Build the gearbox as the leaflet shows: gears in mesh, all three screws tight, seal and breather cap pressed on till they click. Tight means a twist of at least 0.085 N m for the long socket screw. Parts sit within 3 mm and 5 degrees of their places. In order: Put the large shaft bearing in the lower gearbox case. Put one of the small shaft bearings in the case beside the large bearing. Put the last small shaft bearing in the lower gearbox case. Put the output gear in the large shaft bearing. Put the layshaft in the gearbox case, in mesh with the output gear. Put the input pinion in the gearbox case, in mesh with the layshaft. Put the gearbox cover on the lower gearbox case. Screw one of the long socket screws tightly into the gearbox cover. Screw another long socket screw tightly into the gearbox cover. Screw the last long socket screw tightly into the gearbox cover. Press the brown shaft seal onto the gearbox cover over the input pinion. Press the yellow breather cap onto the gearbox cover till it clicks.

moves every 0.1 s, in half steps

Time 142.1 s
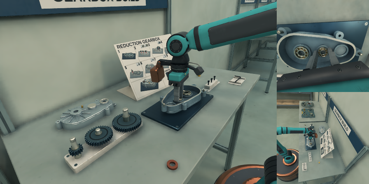C526 R536589407500600500446500416034

R503498499500500500516
hold
hold
hold
R501492498
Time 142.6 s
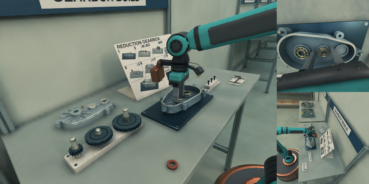C526 R536589407500600500446500416050

R501476498500496500500
R493460489500494500500
R477444465500486500500
R457440437500482500500
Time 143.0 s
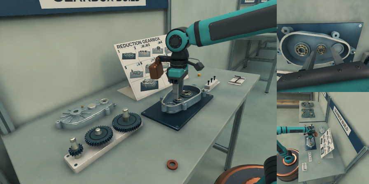C526 R534584405500600500449500414050

R439450409500478500500
R425466394500476500500
R420482383500476500500
R418492379499476502500
